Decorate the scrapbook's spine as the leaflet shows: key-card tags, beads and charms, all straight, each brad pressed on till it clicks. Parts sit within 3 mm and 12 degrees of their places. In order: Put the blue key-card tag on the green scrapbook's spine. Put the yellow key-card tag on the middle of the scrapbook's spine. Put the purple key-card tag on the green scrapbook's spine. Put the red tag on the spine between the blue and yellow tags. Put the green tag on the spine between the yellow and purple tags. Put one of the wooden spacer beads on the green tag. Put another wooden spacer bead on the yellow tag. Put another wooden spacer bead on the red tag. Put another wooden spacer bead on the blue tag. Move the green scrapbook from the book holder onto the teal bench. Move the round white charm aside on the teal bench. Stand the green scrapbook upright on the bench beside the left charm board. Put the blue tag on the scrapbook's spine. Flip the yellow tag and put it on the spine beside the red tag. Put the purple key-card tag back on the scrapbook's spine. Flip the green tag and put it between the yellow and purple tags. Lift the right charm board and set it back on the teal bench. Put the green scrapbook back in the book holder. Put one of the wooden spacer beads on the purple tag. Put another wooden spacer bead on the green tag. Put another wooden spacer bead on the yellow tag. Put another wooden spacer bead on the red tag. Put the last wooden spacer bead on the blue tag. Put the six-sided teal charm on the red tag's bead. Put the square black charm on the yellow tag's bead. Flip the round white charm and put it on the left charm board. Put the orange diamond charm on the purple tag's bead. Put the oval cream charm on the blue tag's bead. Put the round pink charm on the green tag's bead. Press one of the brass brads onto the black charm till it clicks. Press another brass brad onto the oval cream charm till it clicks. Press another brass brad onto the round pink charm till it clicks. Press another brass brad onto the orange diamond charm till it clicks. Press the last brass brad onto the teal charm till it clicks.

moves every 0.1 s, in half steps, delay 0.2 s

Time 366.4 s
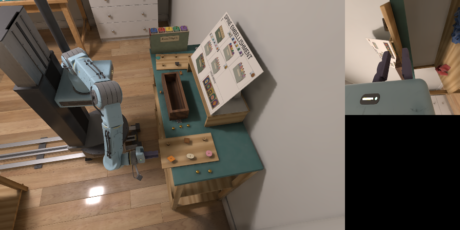C556 R494717340599501516499600500026e445646373

R526490505e522492523
R533496506
R533502506
R533500506
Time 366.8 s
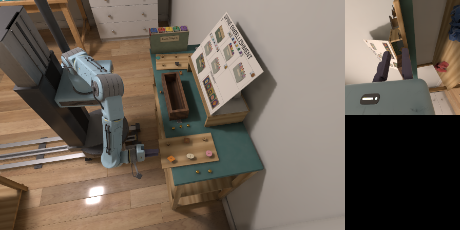C556 R496712341598508517492600499026e448641377

R534500507
R536500505
R536500505
R534500507
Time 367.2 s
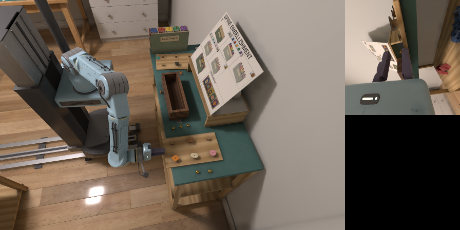C556 R503712342598509517492600499026e452642380

R533500506
R530500506
R530500506
R524500506
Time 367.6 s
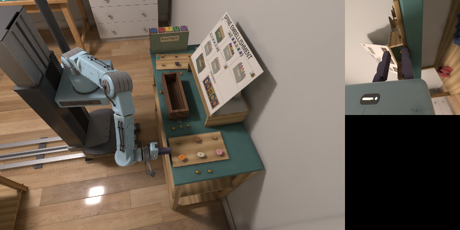C556 R511712343598509517492600499026e455643383

R514500502
hold
hold
hold
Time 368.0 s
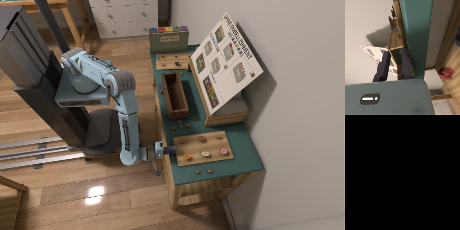C556 R516712344598509517492600499026e457644385

R487490499499500501500
R476480500496498502500
R474476514489494503500
R480478531480490507500
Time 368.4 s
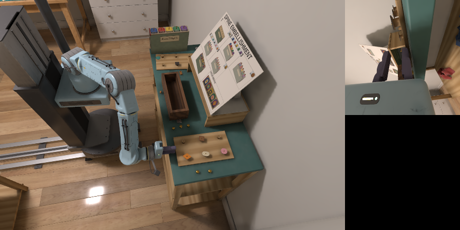C556 R514711344598509517491600498026e456643385

R484476545474488511500e521462549
R484478547469488513500
R485478549469486513500
R487476547471486511500
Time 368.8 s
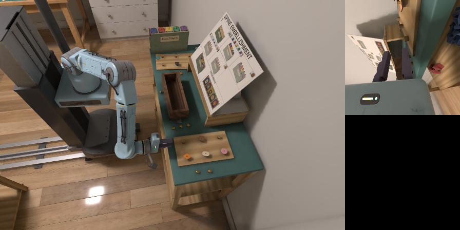C556 R510706351596518522486597481026e458635390

R485476549469486513500
R484476550468484511500
R485478549468484511500
R485478549469486513500
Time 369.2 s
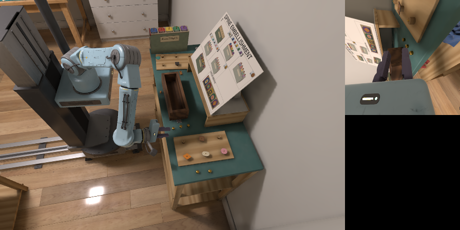C556 R506701362591532526481588457026e462627404

R485480552469486513500e521478581
R484482553469486513500
R484488556469486513500
R484490559469486513497
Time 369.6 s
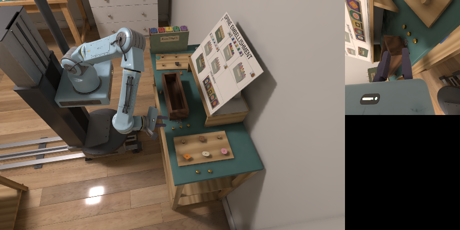C556 R503696373585547526479574436026e465621419

R485494564469486513500
R485496567469486513500
R483502572471486511500e509508606
R485508576471486511500
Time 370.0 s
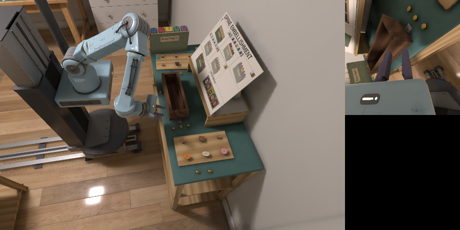C556 R499695387577560522481554418023e468618439

R487514583469486513500
R486518590468486511500
R484520591471488511500e488538635
R484520588471488511500
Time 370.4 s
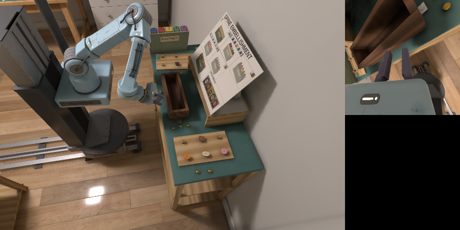C556 R495697404569571514486532406023e469620464

R487520583472488510500
R488520576475488510500
R492524563481490509500
R496528545486494506500e475546569
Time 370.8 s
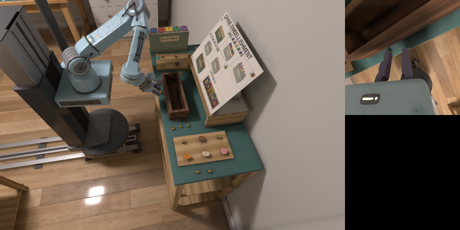C556 R492701423562578504494511401023e464629492

R500526533492496503500
R500520524494498503500
R499510510
hold
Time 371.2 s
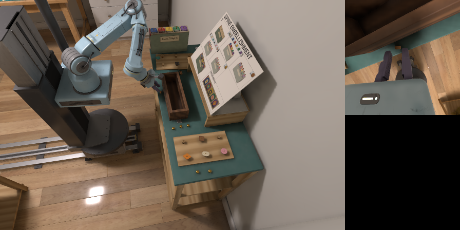C556 R491706432559581500498501400023e458638509

hold
hold
R504512498499502499500
R508522500
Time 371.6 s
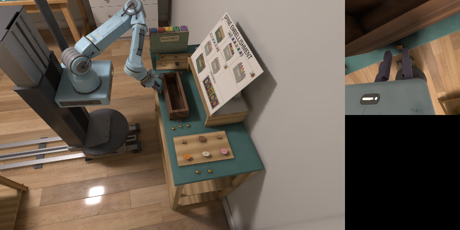C556 R491707433558581499498500400023e457639511

R510526501501504499500
R508526500
R508522500500502500500
R510514501500500500496
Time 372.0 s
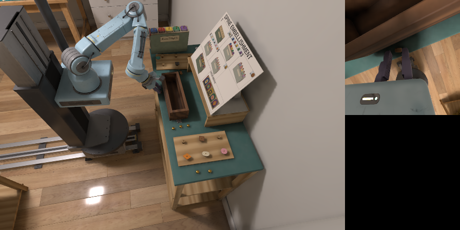C556 R493712433559581498496500400023e458642511

R506506503500500500500
R503502503
R500500503
hold
